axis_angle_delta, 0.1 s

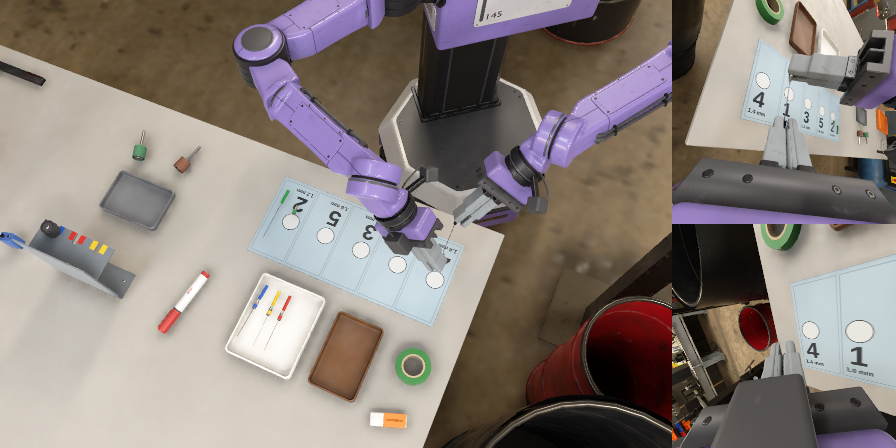R 584 -300 88, 47 40 -79, -48 -64 -60, 7. L 515 -230 93, 20 -74 -65, -48 -65 59, 5. Camera 914 -465 1152, -38 1 -92, 21 98 -7

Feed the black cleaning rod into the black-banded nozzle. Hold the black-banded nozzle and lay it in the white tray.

right gripper: 0.7
left position: 1.3 -1.0 0.0; rotation: -0.58 -0.56 0.59 0.1; gripper: 0.7
